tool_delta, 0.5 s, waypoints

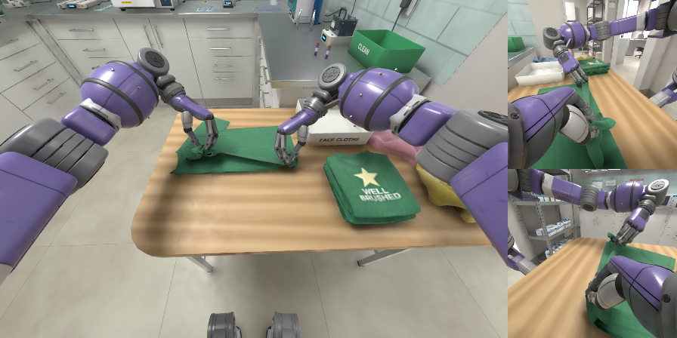R 106 360 321, 1 85 -53, -100 -1 -3, 0, tips 15 49 121, 22 55 125, 4 58 126, -12 51 122. L -148 334 346, 2 84 -54, -100 0 -3, 3, tips 16 -41 122, 21 -59 125, 4 -59 125, -12 -55 122. Base. Head 0 52. Camera 1205, 0 78 62, 100 0 0

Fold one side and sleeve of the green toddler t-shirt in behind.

R490498502500505500500t501503499i499492497m501493497r500500500 L479501507500504499497t500492497i500507498m500503499r500500500 B500500500
